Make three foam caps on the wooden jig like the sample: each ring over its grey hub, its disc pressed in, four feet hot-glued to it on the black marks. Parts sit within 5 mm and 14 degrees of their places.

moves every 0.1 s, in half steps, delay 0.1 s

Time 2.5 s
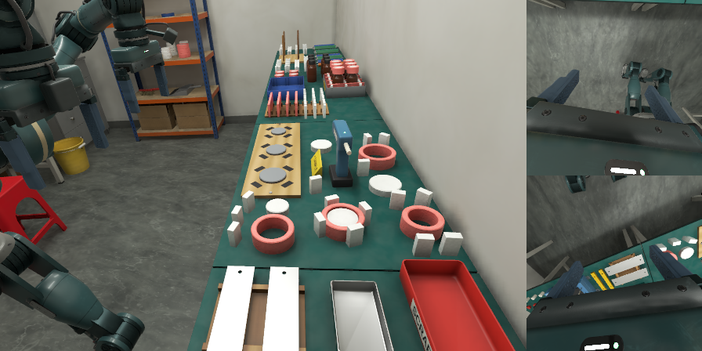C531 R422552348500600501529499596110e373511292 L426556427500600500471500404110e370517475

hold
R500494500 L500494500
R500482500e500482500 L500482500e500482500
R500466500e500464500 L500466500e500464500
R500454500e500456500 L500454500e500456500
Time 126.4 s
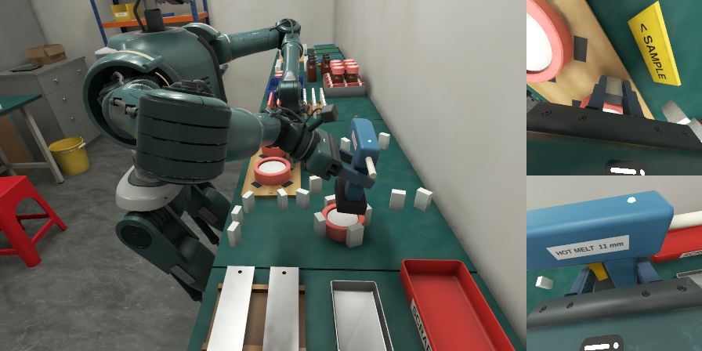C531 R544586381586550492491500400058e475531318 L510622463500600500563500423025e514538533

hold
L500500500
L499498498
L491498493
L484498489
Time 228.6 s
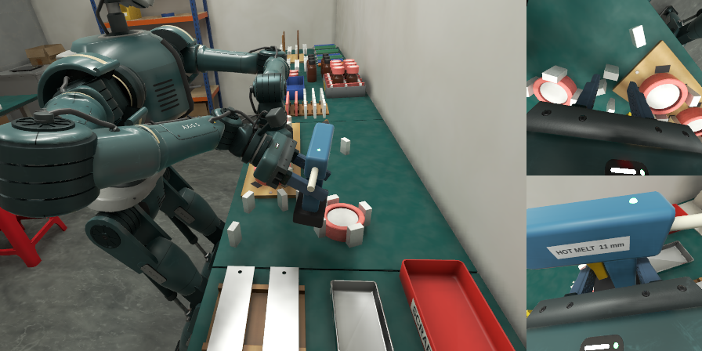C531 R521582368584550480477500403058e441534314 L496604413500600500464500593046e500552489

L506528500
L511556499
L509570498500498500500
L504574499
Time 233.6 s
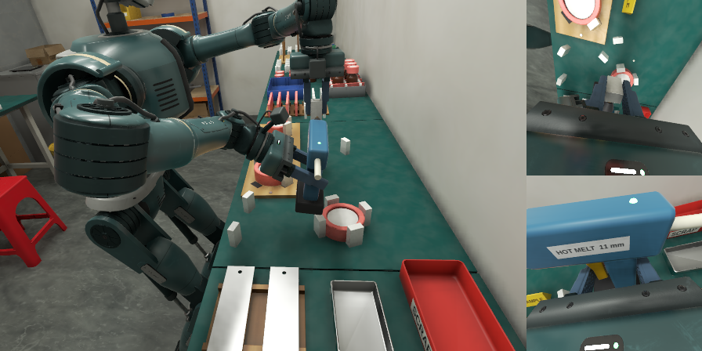C531 R522586383586550492490500400058e453534320 L522567418500600500600500491025e499528488

hold
R500498500500500500490
R498498499500500500490
R498498499500500500490
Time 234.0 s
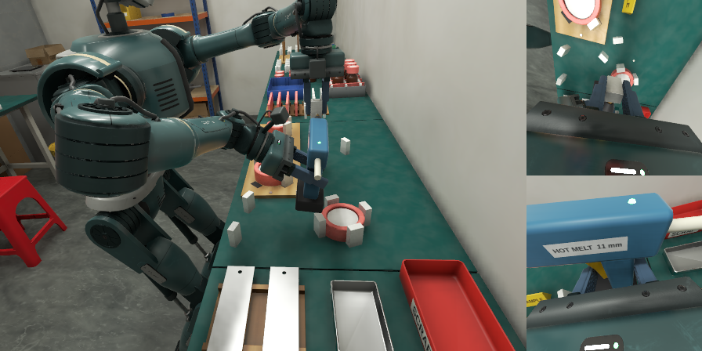C531 R522586383586550492490500400052e453534320 L522567418500600500600500491025e499528488

R498496499500500500490
hold
R499498502
hold
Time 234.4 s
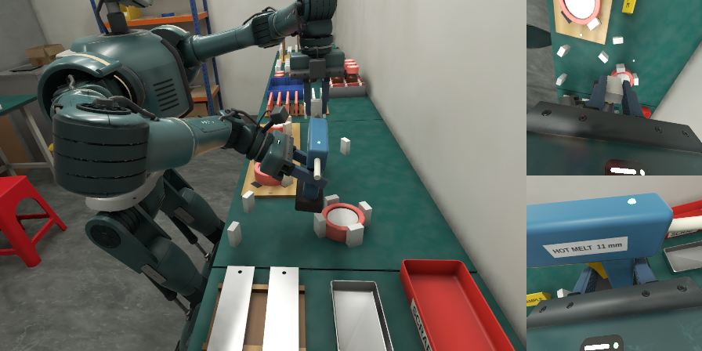C531 R522586383586550491490500400051e453534320 L522567418500600500600500491025e499528488

hold
hold
R500498500500500500508
hold
R500498500501500498508
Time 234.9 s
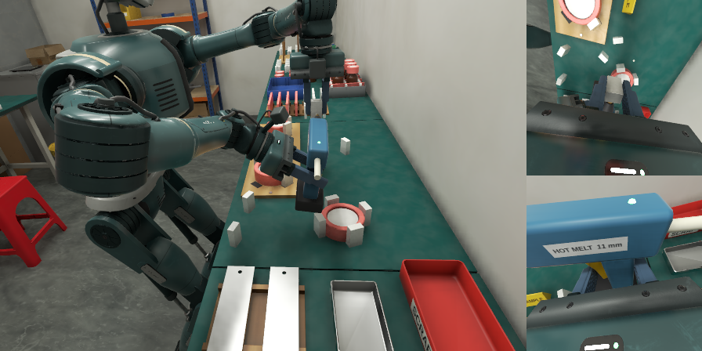C531 R522586383586550491490500400053e453534320 L522567418500600500600500491025e499528488

hold
R498498499502500501508
hold
R498498501500500500508
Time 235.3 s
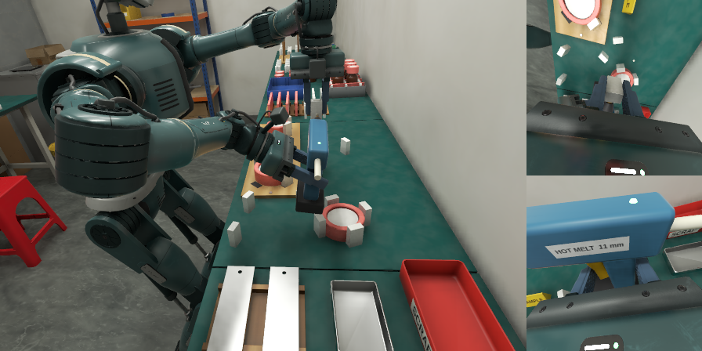C531 R522586383586550492490500400056e452534320 L522567418500600500600500491025e499528488

hold
R500498500500500500508
hold
R500498500500500500508
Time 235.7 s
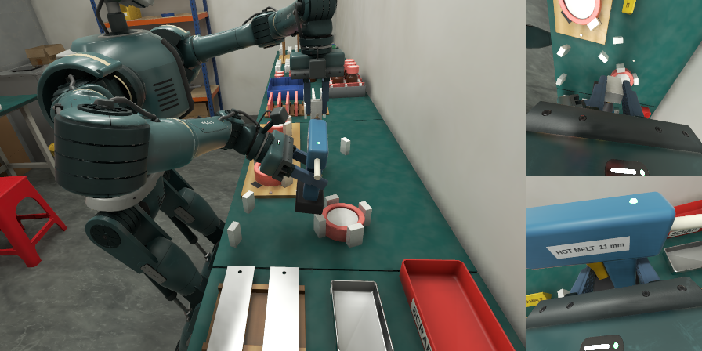C531 R522586383586550492490500400057e453534320 L522567418500600500600500491025e499528488

L499500504
L499504527500496500500
L495508548500486500500
L478522548500460500500
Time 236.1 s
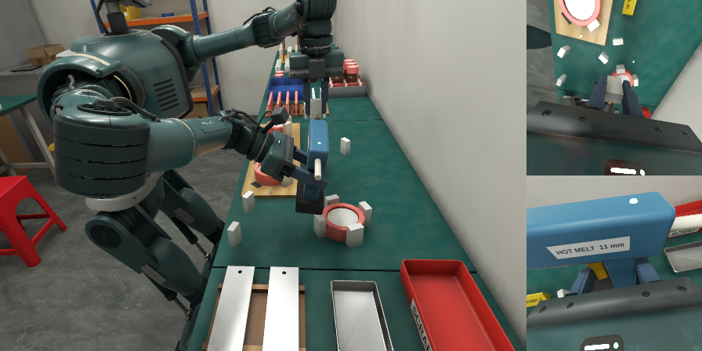C531 R522586383586550492490500400058e453534320 L522567422500600500600500494025e500529494

L461536535499438502500
L453540520499428502500
L451542513499424502500
L451542511501424502500
